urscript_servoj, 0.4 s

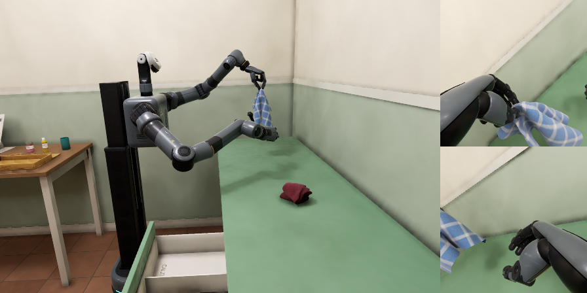R joints 39 42 -32 100 70 -40 60, 670 -27 980, -4 89 -46, 100 4 0, 32, tips 17 23 123, 26 71 124, 6 71 125, -13 40 67. L joints 80 62 -41 99 67 -85 42, 659 179 1218, 18 -2 -98, -98 13 -18, 0, tips 18 -45 122, 25 -65 123, 6 -54 125, -14 -43 57. Torso joints 588. Base. Camera 438 -1534 1338, -1 97 -26, 100 0 -4
servoj([0.6792, 0.7268, -0.5557, 1.7420, 1.2137, -0.6922, 1.0529]) # right
rq_move(171) # right
set_thumb([0.017, 0.023, 0.123]) # right
set_index([0.026, 0.071, 0.124]) # right
set_middle([0.006, 0.071, 0.125]) # right
set_ring([-0.013, 0.040, 0.067]) # right
servoj([1.4012, 1.0907, -0.7104, 1.7265, 1.1701, -1.4862, 0.7327]) # left
rq_move(255) # left
set_thumb([0.018, -0.045, 0.122]) # left
set_index([0.025, -0.065, 0.123]) # left
set_middle([0.006, -0.054, 0.125]) # left
set_ring([-0.014, -0.043, 0.057]) # left
set_torso([0.588])
set_base([0.000, 0.000, 0.0000])

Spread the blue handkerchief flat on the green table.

set_thumb([0.017, 0.022, 0.123]) # right
set_index([0.025, 0.071, 0.124]) # right
set_middle([0.006, 0.071, 0.124]) # right
set_thumb([0.018, -0.053, 0.119]) # left
set_index([0.025, -0.065, 0.124]) # left
set_middle([0.006, -0.045, 0.121]) # left
set_ring([-0.013, -0.042, 0.057]) # left
set_base([0.000, 0.000, 0.0001])
